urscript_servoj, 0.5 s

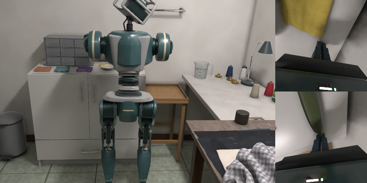R joints 84 12 -89 54 75 -75 -47, 645 -92 869, 26 0 -97, 97 2 26, 4. L joints 87 14 -96 57 -100 71 -44, 644 102 870, 27 1 -96, 96 2 27, 4. Torso joints 352. Base. Camera -1542 35 1416, 94 -6 -35, -5 -100 4
servoj([1.4625, 0.2132, -1.5613, 0.9398, 1.3108, -1.3074, -0.8261]) # right
rq_move(245) # right
servoj([1.5201, 0.2525, -1.6836, 0.9963, -1.7459, 1.2438, -0.7607]) # left
rq_move(246) # left
set_torso([0.352])
set_base([0.000, 0.000, 0.0000])

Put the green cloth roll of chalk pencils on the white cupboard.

servoj([1.4642, 0.2142, -1.5603, 0.9421, 1.3110, -1.3101, -0.8249]) # right
rq_move(200) # right
servoj([1.5219, 0.2535, -1.6830, 0.9982, -1.7452, 1.2456, -0.7604]) # left
rq_move(206) # left
set_base([0.000, 0.000, -0.0001])
